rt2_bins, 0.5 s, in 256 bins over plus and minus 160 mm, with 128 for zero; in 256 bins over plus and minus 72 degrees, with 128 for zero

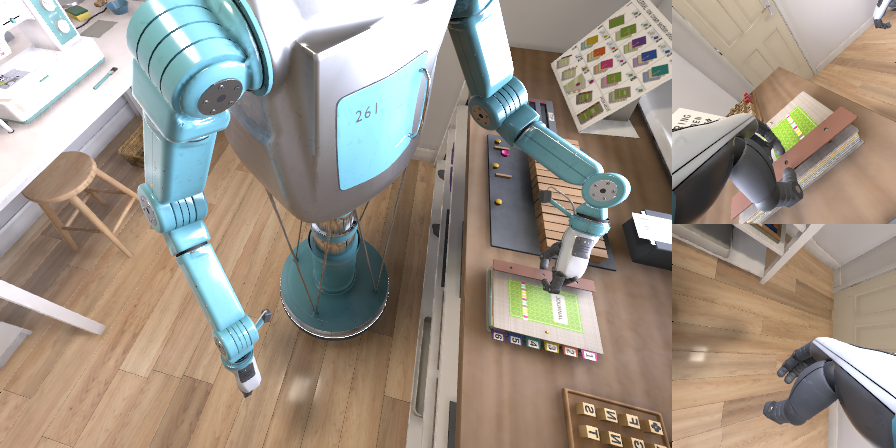R 145 -444 619, -51 -21 -84, 86 -24 -46, 40, tips 15 19 125, 21 74 125, 4 75 126. L 498 196 804, -4 -2 -100, -55 83 0, 13, tips 17 -27 107, 18 -65 108, 6 -44 65. Base. Camera 396 -347 1464, -41 37 -84, 67 74 0

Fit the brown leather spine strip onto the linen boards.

0 128 128 128 128 128 128 147 128 128 128 128 128 128 128 128 128 130 132 123 128 128 128 255 128 128 128 128 128 128 128 128 128 128 128 128
